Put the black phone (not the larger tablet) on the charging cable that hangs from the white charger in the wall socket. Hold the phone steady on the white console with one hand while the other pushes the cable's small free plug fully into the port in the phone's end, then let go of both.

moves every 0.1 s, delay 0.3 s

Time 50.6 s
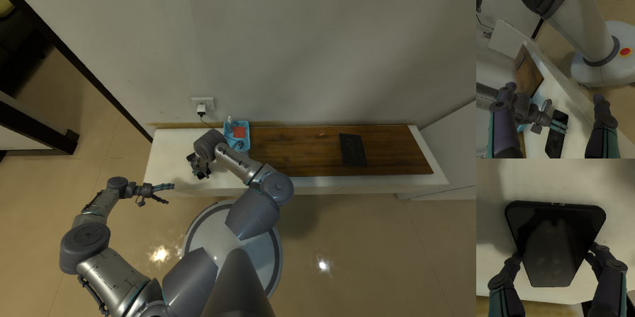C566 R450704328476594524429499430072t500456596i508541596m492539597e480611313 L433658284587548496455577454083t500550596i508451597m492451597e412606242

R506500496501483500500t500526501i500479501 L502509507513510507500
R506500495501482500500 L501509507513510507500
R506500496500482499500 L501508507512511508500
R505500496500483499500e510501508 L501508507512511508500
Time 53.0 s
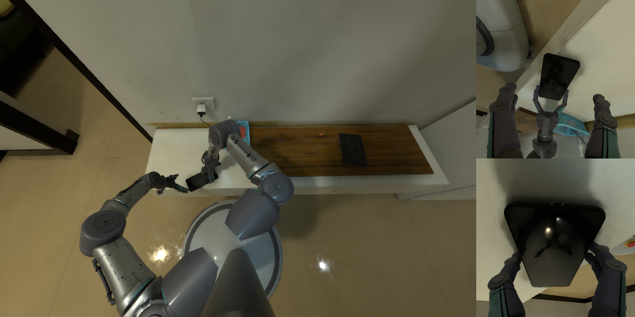C566 R460708314473594479562500421072t500456596i508540596m492538597e490615321 L435687299536590522439505579083t500550596i508451597m492451597e418613246

Rt500522501i500481501m500485501
Rt500517502i500488502m500491502
Rt500505503i500498503m500500502
Rt500499501i500503501m500505500
Rt500495499i500507500m500509499
Rt500495499
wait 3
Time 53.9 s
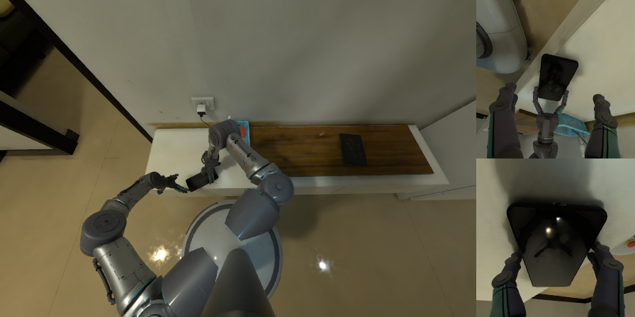C566 R460703318473594479561500421079t500454597i508545597m492544598e491611324 L435682302536591522440504580083t500550596i508451597m492451597e418608250

R500485500t500504500i500497500m500496500
R500469500t500505500i500495500m500495500
R502460502m500495500e500461497
R505457505500501500500t500504500i500496500m500496500
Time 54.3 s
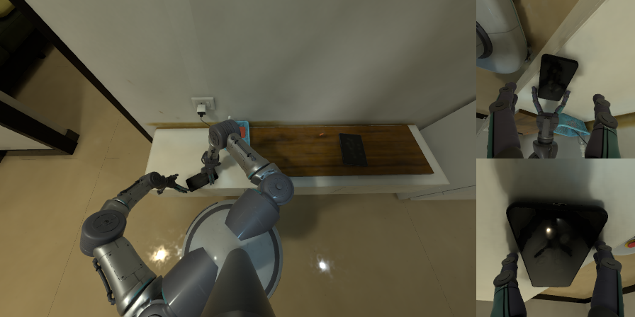C566 R460703317473594479561500421083t500450596i508549597m492549597e491611324 L435682302536591522440504580083t500550596i508451597m492451597e418608250

R512460513501503498500t500504499i500496499m500495498 L501504500
R521468523501504497500i500496498m500496497 L502508501500501500500
R527479530501505497500t500503498i500496496m500495495 L502511502
R531489534502505496500t500503497i500495495m500496495e511489503 L502512503500501500500
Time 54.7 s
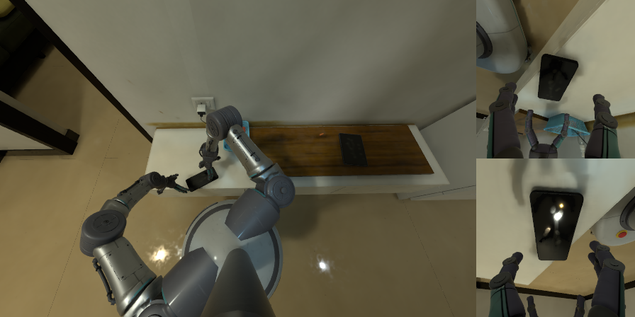C566 R462687317474594480560500420073t500457596i508542597m492541597e492595320 L435688299536591522440504580083t500550596i508451597m492451597e418613246

R532494536503505496500t500504496i500496495m500496495 L502512503501502500500
R532496536503506496500t500504495i500496495m500496495 L502513502501502500500
R533497536502506496500t500504495i500496495m500495495 L502513502500501500500
R533496536502506496500t500503496i500495496m500495496 L502512502500501500500
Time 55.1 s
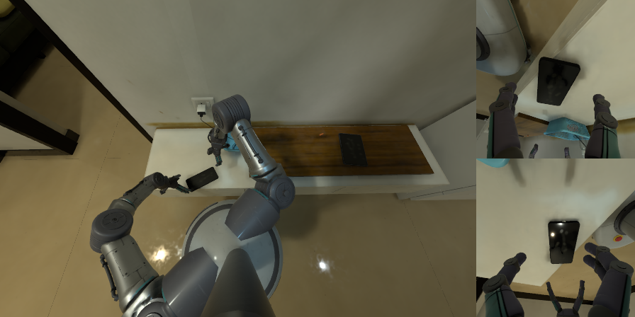C566 R474677333477596484554499416063t500461594i508536593m492535592e497585323 L436688303536591522441504581083t500550596i508451597m492451597e420613251

R533496537502506496500t500503496i500495496m500495497e506506505 L502512503500502500500
R532498536503506495500t500503496i500496497m500496498e505510506 L502513503
R530503535503506494500t500503497i500496498m500496499 L503513502
R528511531503505493500t500504498i500496499m500496500 L504512502
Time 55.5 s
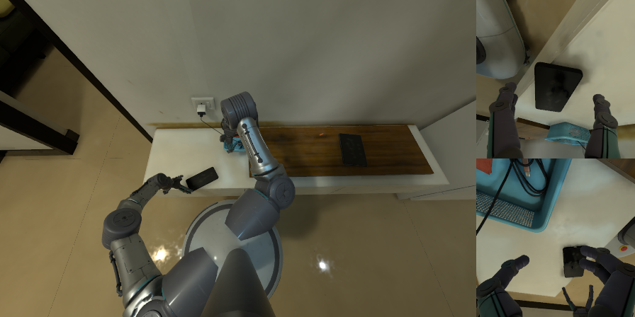C566 R489675350481598490546499411052t500466588i508530587m492529586e502585326 L437694304537591521444504582083t500550596i508451597m492451597e422619252

R519523521504503492500t500504499i500495500m500495500 L505511503
R509532510504501492500t500504500i500495500m500495500 L505511502
R502531503503501493500t500506500i500495500m500495500 L504509502
R499525500503500495500i500495500m500495500 L502506502
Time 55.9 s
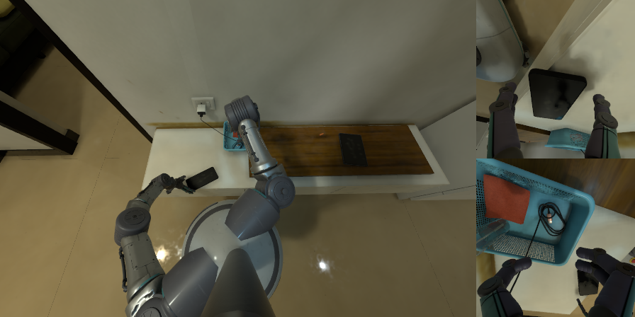C566 R502679364490599495538499408043t500470584i508525585m492524585e504592330 L438699305537591521444504583083t500550596i508451597m492451597e425624253

R500514499t500504500i500495500m500495500 L501503501
R500504499t500503500i500495500m500495500 L501501500
Rt500504500i500495500m500495500
Rt500504500i500495500m500495500
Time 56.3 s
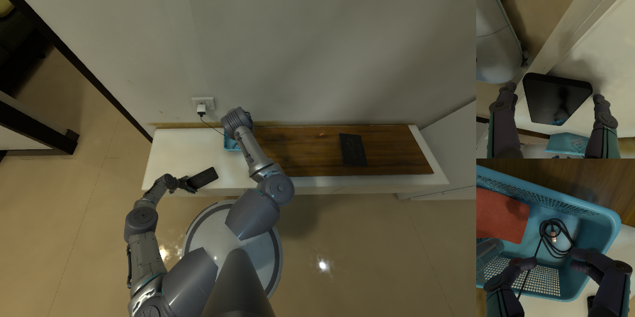C566 R502695363500600500539500408032t500476584i508519585m492519585e500609327 L439707303537591521444504583083t500550596i508451597m492451597e429633251

Rt500504500i500495500m500495500
Rt500505500i500495500m500495500
Rt500505500i500495500m500495500
Rt500505500i500495500
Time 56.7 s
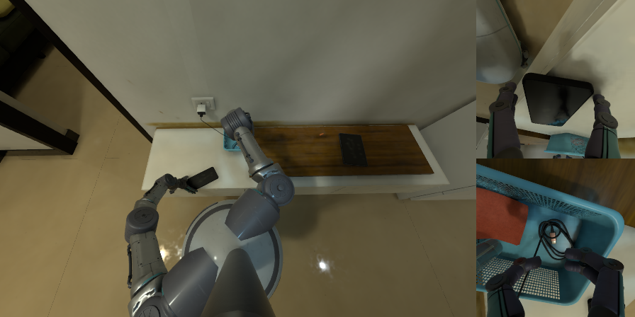C566 R503691366499600500538500407022t500480584i508514585m492513585e501606330 L440703306537591521444504583083t500550596i508451597m492451597e429629254

Rt500505500i500497500
Rt500505500
Rt500505500
R500500500t500501498i500498499m500498499 Lt500499500i500501500m500501500
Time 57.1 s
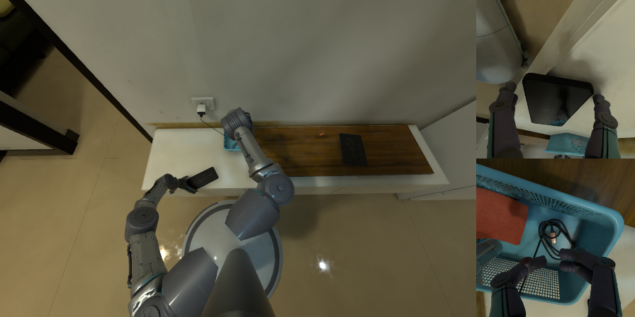C566 R503691366499600500538500407011t500486585i508508585m492508585e501605330 L440703306537591521444504583083t500550596i508451597m492451597e429629254

R501506501t500500499i500499500m500499500 L500500500t500495500i500505500m500505500
R501513502500499499500t500501499m500499499 L500501500i500505500m500505500
R502518503t500506497i500496498m500496498 Lt500495500i500505500m500505500
R502519503500499500500t500502500i500501500m500501500 Lt500496500i500504500m500504500
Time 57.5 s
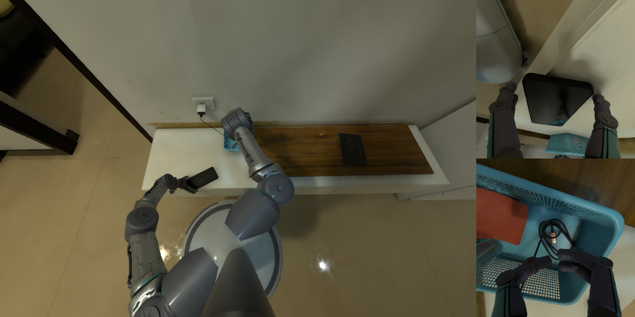C566 R503692366499600500538500407005t500490584i508507585m492507585e501606330 L440703306537591521444504583083t500549596i508452597m492452597e429629254

R501518502 Lt500496500i500504500m500504500
R500516501500499500500t500499502i500502501m500502501 Lt500502500i500504500m500504500
R500512500 Li500499500m500505500
R500509500 Lt500489502i500507501m500506501
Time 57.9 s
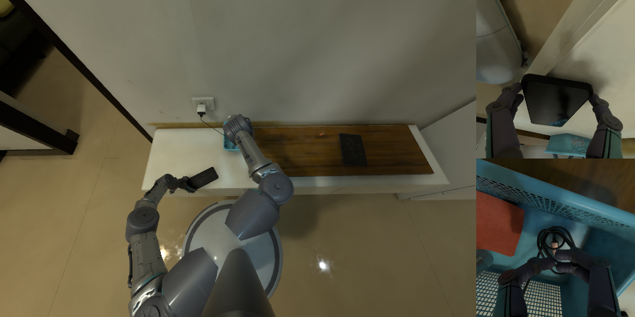C566 R504700367500600500539500408001t500493583i508505584m492505584e502614330 L440703306537591521444504583075t500544596i508458597m492458597e429629254

R500505500 Lt500476502i500516502m500515502
Lt500476501i500518501m500516501
Lt500477499i500521500m500516500
Lt500476499i500523500m500517500
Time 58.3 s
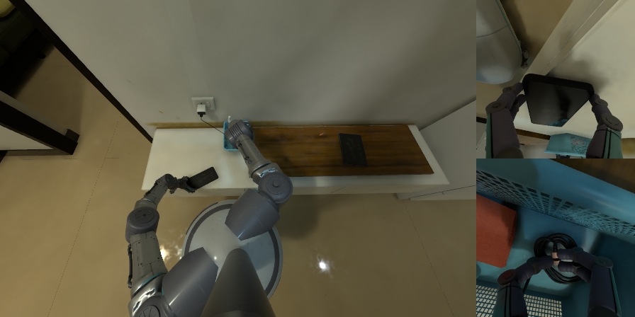C566 R504705367500600500540500408003t500493584i508507585m492507585e503620330 L440703306537591521444504583072t500543597i508459597m492462597e429629254

Rt500498500i500501500m500501500 Lt500475499i500524500m500518500
R500501500t500494500i500505500m500505500 Lt500474499i500524500m500519500
Rt500491500i500509500m500507500 Lt500472498i500525499m500520499
R500502500t500491501i500509500 Lt500471498i500526499m500521499
Rt500492502i500508501 Lt500470498i500527499m500522499
R501502499t500494502i500507501 Lt500469498i500528499m500523499
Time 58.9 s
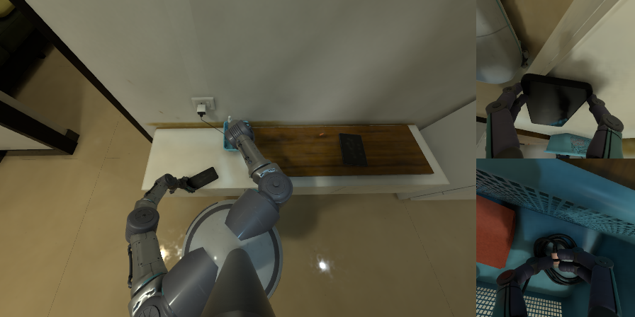C566 R504705367500600500540500408005t500492583i508508584m492508585e503621330 L440703306537590521444504583069t500541596i508459597m492463598e430629254

Rt500495502i500506502 Lt500468497i500529499
R500502499 Lt500466496i500530498m500525498
Rt500497503i500506503
R500502500
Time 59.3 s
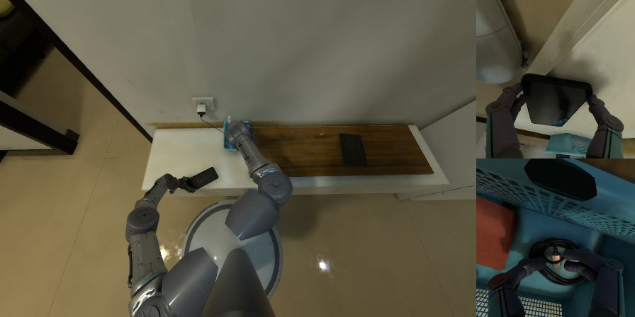C566 R504705367500600500540500408017t500485583i508513583m492513584e504622330 L440703306537590521444504583069t500541596i508459597m492463598e429629254

R500503500t500501502i500503503m500499500
Rt500504499i500499501m500497499
R501503499t500507498i500496500m500494498
R501504499
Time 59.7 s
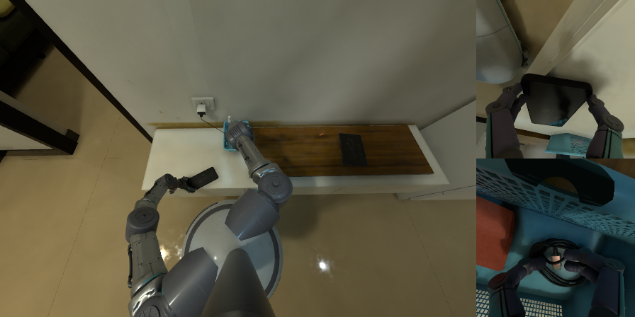C566 R503706367500600500540500408017t500485583i508513583m492513584e504622330 L440703306537590521444504583069t500541596i508459597m492463597e429629254

Rt500504499m500497499
R500503499t500502500i500498502
Ri500499502m500499500
Rt500501501i500500502
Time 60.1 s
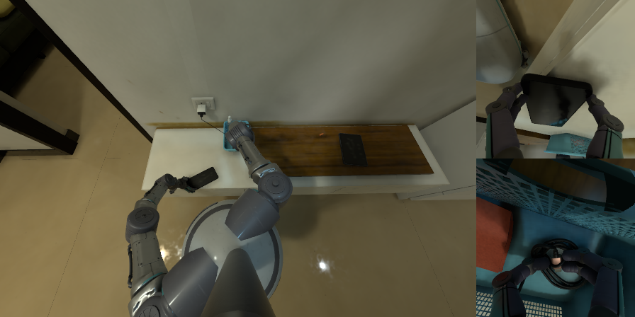C566 R503711364500600500541500409011t500488582i508512582m492510583e503627327 L439708303537590521444504583069t500541596i508459597m492463597e429634251

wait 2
Rt500503499i500498501m500497499
Rt500507497i500495500m500494498
Rt500508496i500494499m500493497 Lt500466496i500531498
Rt500508496i500494499m500493497
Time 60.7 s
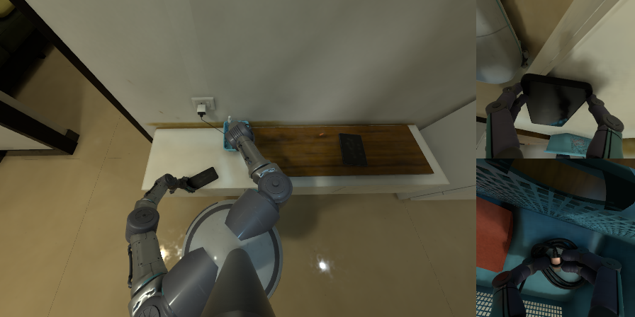C566 R503706367500600500540500408011t500489583i508511582m492510584e504623330 L440703306537590521444504583069t500541596i508459597m492463597e430630254

Rt500508496m500493497
Ri500494499
R501502500m500493497
Rt500508496i500494498
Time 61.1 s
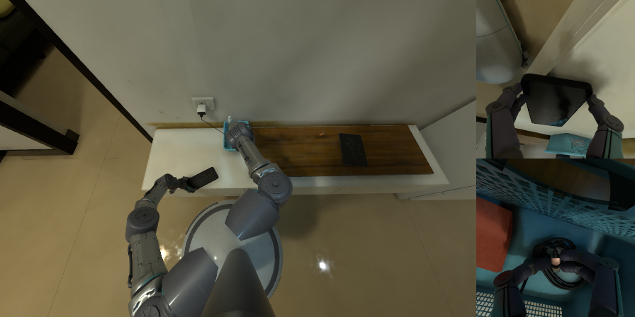C566 R503706367500600500540500408008t500490582i508510582m492509583e504623329 L440703306537590521444504583069t500541596i508459597m492463597e430629254

Rm500492497
Ri500493498
R501500499
R501498499
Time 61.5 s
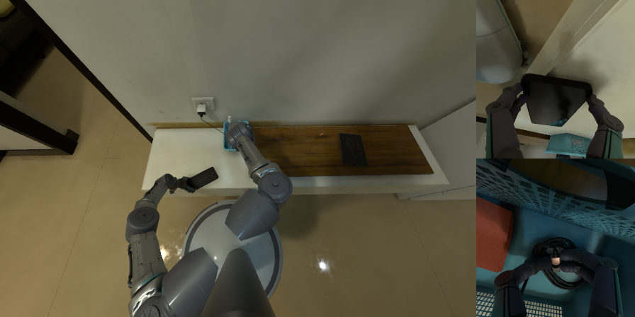C566 R503711364500600500541500409007t500491583i508510583m492509584e503627327 L439708303537590521444504583069t500541596i508459597m492463597e429634251

R500496500t500509494m500492496
R500492500i500493497
R500490500t500510494
R500489500m500491495
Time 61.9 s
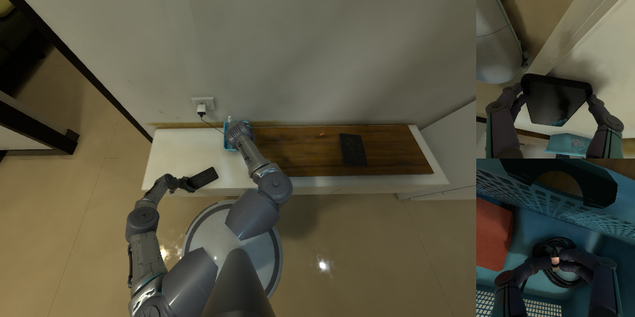C566 R504705367500600500540500408007t500490583i508509584m492508585e504622329 L440703306537591521444504583069t500541596i508459597m492463597e430629254

R500486500
R500485500i500492496
R500490500
R500496500
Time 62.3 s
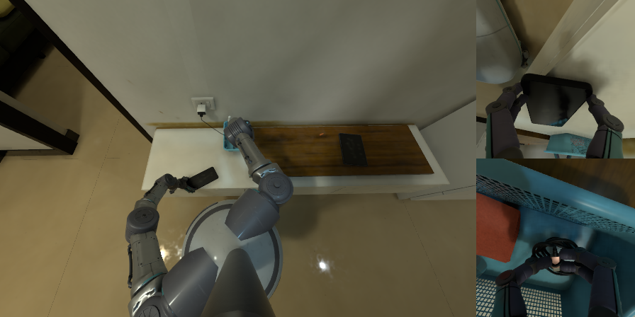C566 R504701367500600500540500408007t500491584i508509584m492509585e503617330 L440703306537591521444504583069t500541596i508459597m492463597e429629254

hold
hold
hold
R500498500
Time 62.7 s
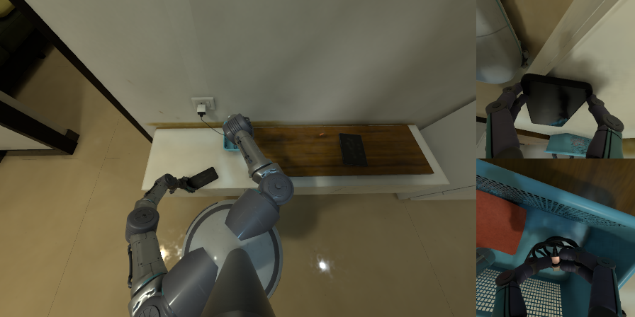C566 R504698367500600500540500408006t500491584i508509585m492509585e502613330 L440703306537591521444504583069t500541596i508459597m492463597e429629254

R500487500t500513490i500489493m500488492e502484501
R500474500t500514489i500488493m500487492
R500466499
R499462497e492466493
R496465488499499501500t500515488i500488492m500486491e491465490
R491471478499498502500e492465488
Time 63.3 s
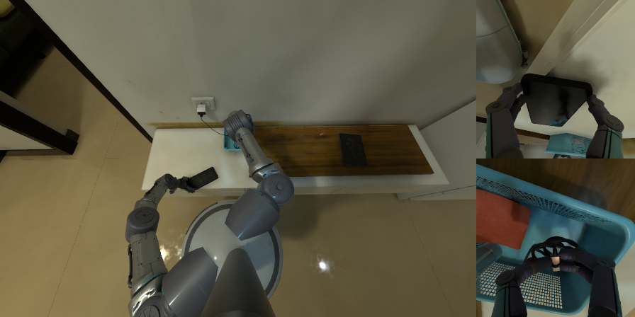C566 R504692367500600500540500408006t500491584i508509585m492509585e502607331 L440703306537591521444504583069t500541596i508459597m492463597e430629254

R487484469499497503500
R485496463499497503500
R485501461498497503500
R484503461498497503500
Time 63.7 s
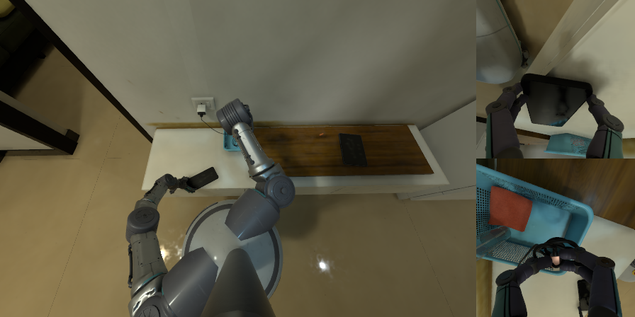C566 R502677362499600499541500409006t500491584i508509585m492509585e499592327 L440703306537591521444504583069t500541596i508459597m492463597e430630254

R483506462499497502500
R483511464499497501500 Li500532498m500524498
R484521472500498499500
R484530480501499497500
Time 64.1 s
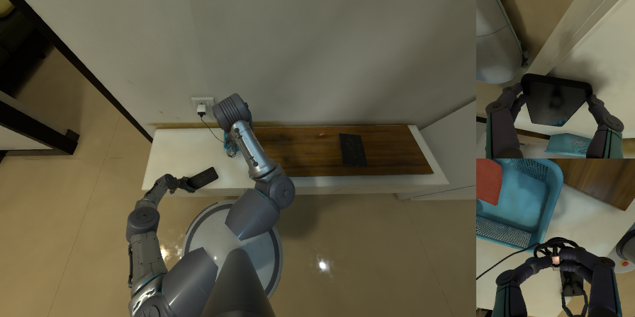C566 R495677345494600497545500411006t500491584i508509585m492509585e497584323 L440703306537591521444504583069t500541596i508459597m492463597e430630254

R485533487502500497500
R487532492503500497500
R489529494502500497500
R491525495501500498500
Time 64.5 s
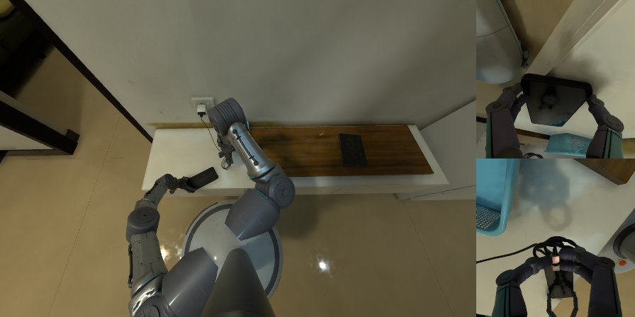C566 R487686332496600497548499412006t500491584i508509585m492509585e493589322 L440703306537591521444504583069t500541596i508459597m492463597e430630254

R493519496
R495513497
R497507498
hold
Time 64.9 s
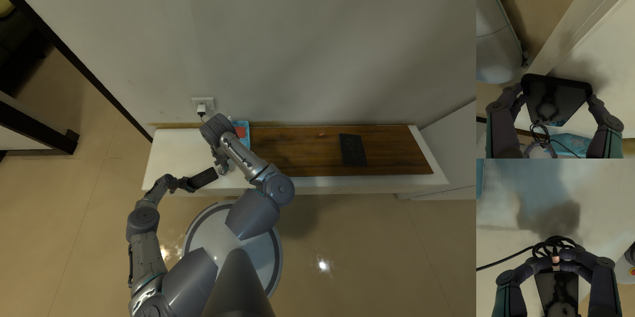C566 R482703326500600500549500413006t500491584i508509585m492509585e485606316 L439708303537591521444504583069t500541596i508459597m492463597e430634251

hold
hold
R499503501500499500500
R499506501
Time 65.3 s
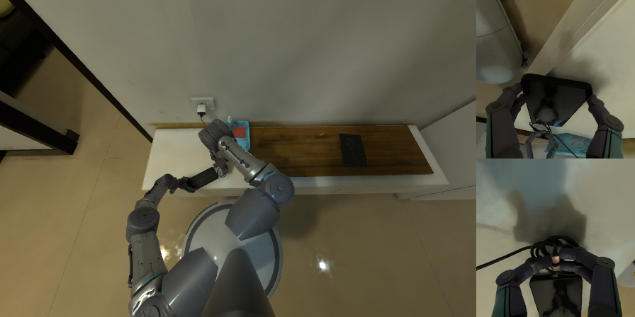C566 R481703328500600500548500412006t500491584i508509585m492509585e484605318 L440703306537591521444504583069t500541596i508459597m492463597e430630254

R498507501500498500500
R497506500
R495504498
R494502497
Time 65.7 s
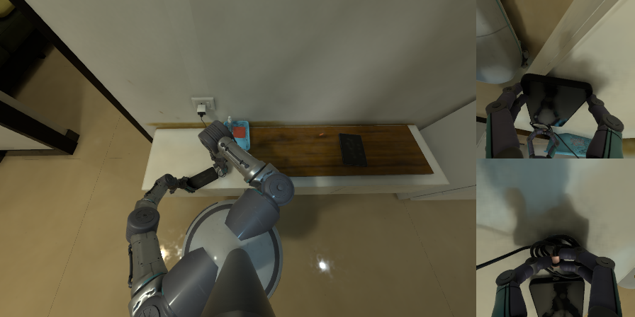C566 R480709325500600500550500413006t500491584i508509585m492509585e484611315 L439708303537591521444504583069t500541596i508459597m492463597e430634251

R493500496
R493500496
R495500497
R497500498
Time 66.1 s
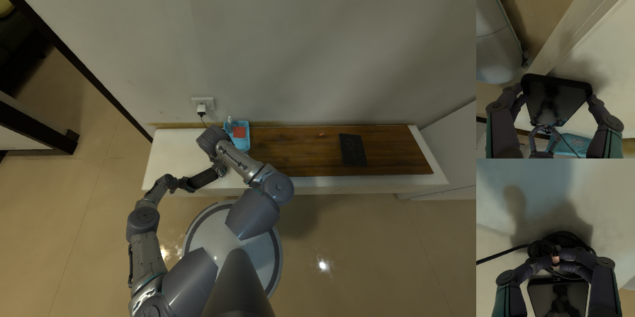C566 R478706328500600500550500414006t500491584i508509585m492509585e482609316 L440703306537591521444504583069t500541596i508459597m492463597e430630254

R498500499
R499500499
hold
hold
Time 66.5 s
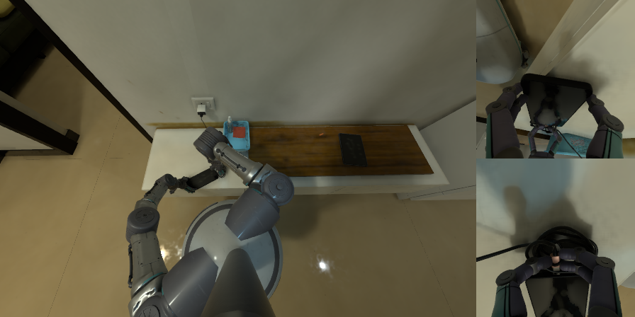C566 R476706327500600500550500414006t500491584i508509585m492509585e480609314 L440703306537591521444504583069t500541596i508459597m492463597e430630254

R502500501
R505499502
R507499504
R508500505
R508500505
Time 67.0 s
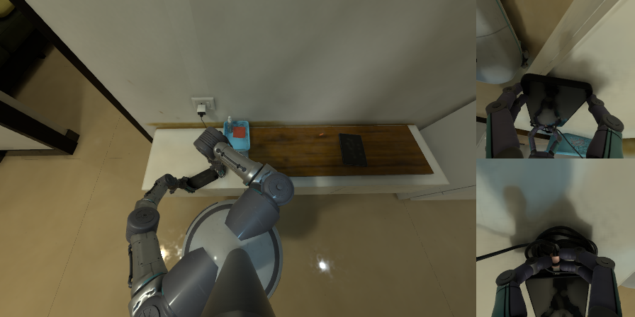C566 R476711324500600500551500414006t500491584i508509585m492509585e480614311 L439708303537591521444504583069t500541596i508459597m492463597e430634251

R509500504
R508500504
R506500503
R503500502
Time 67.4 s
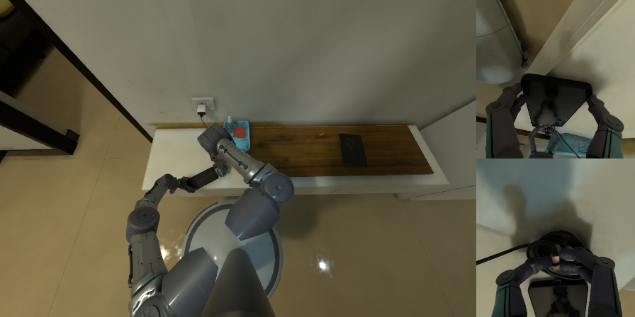C566 R480706329500600500550500414006t500491584i508509585m492509585e483609317 L440703306537590521444504583069t500541596i508459597m492463597e430630254

Lt500465496i500533498m500523498
hold
hold
R498499498
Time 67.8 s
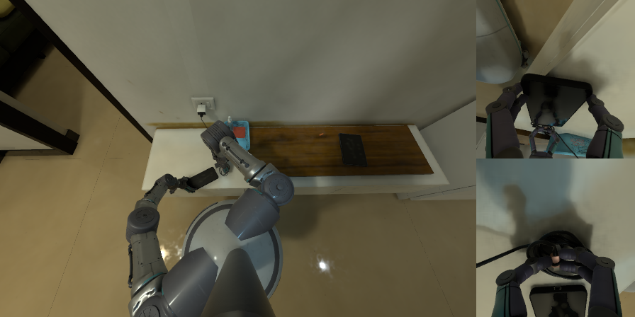C566 R482706330500600500550500414006t500491584i508509585m492509585e485609320 L440703306537591521444504583069t500541596i508459597m492463597e430630254

R495499497
R493500496
R493500496
R493500496
R493500496
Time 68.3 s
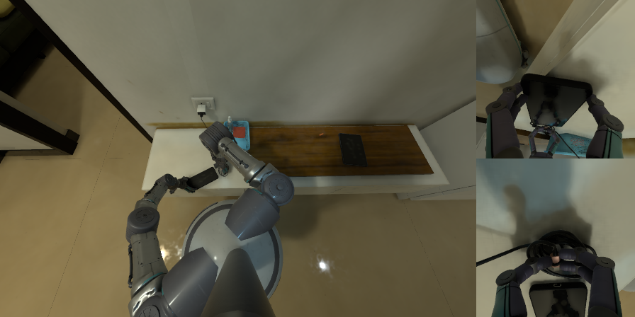C566 R481706329500600500551500414006t500491584i508509585m492509585e484608319 L440703306537591521444504583069t500541596i508459597m492463597e430630254

R494500497
R495500497
R496499497
R497499498
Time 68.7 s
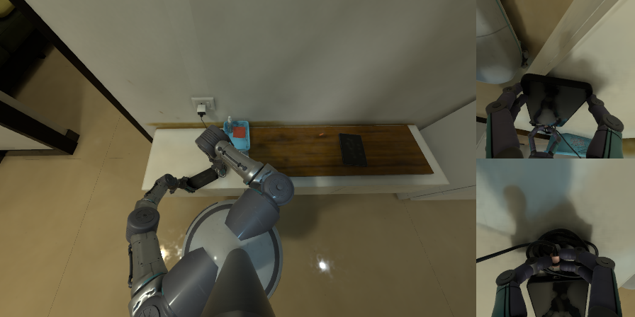C566 R478706328500600500550500414006t500491584i508509585m492509585e482609316 L440703306537591521444504583069t500541596i508459597m492463597e430630254

hold
hold
R502499501
R505498503
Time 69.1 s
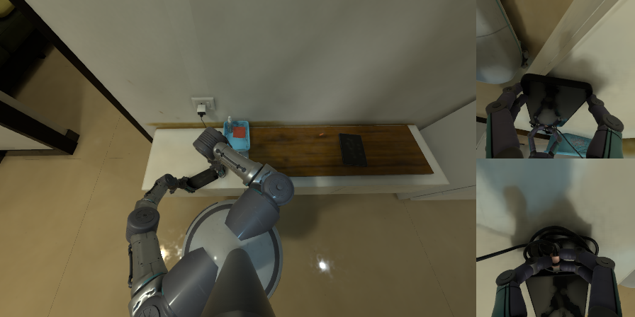C566 R476706327500600500550500414006t500491584i508509585m492509585e480609314 L440703306537591521444504583069t500541596i508459597m492463597e430630254

R506496504
R506494503
R503493501
R499493499
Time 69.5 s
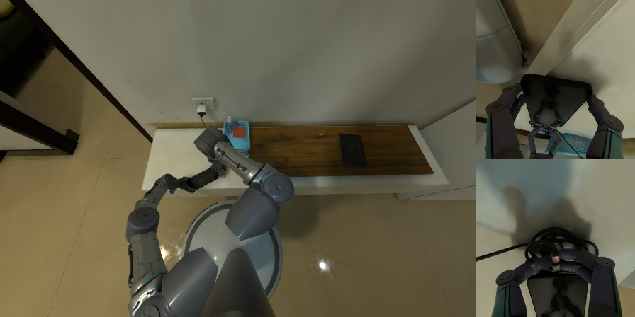C566 R477705327500600500550500414006t500491584i508509585m492509585e481608315 L440703306537591521444504583069t500541596i508459597m492463597e430630254

R495495497
R493499496
R493500496
R495500497
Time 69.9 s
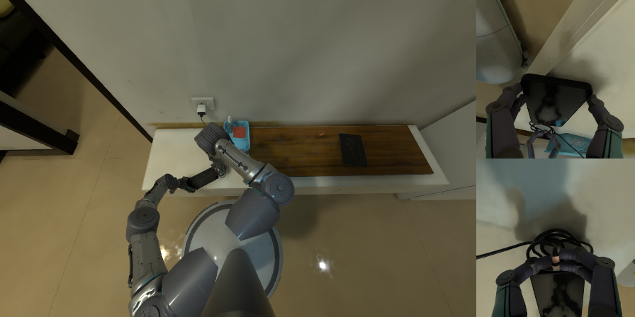C566 R478702328500600500550500414006t500491584i508509585m492509585e482606316 L440703306537591521444504583069t500541596i508459597m492463597e430630254

R497500498
hold
R500500500
hold
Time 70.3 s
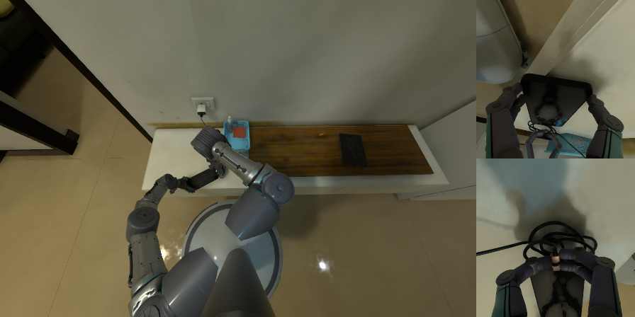C566 R475702326500600500550500414006t500491584i508509585m492509585e479606313 L440703306537591521444504583069t500541596i508459597m492463597e430630254

hold
R500502500
R500503500
R501504500
R501504501
R500504501
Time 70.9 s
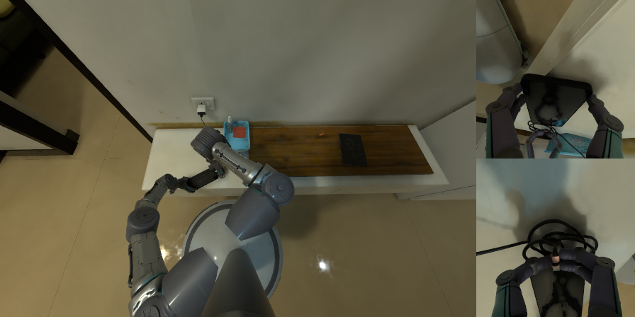C566 R475703326500600500550500414006t500491584i508509585m492509585e479606312 L440703306537591521444504583069t500541596i508459597m492463597e430630254

R501503500
R501503500
hold
R500501500
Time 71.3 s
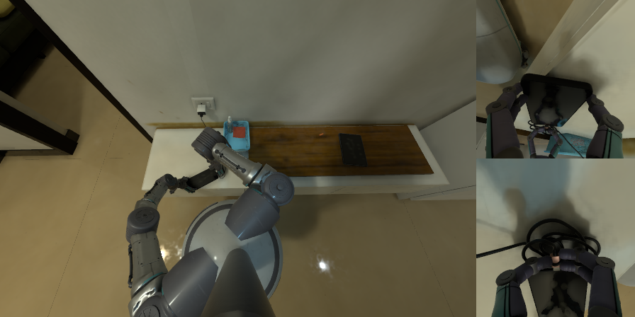C566 R475705327500600500550500414006t500491584i508509585m492509585e479608313 L440703306537591521444504583069t500541596i508459597m492463597e430630254

hold
Ri500496499m500483490 Li500534497
hold
Rt500510494m500482487
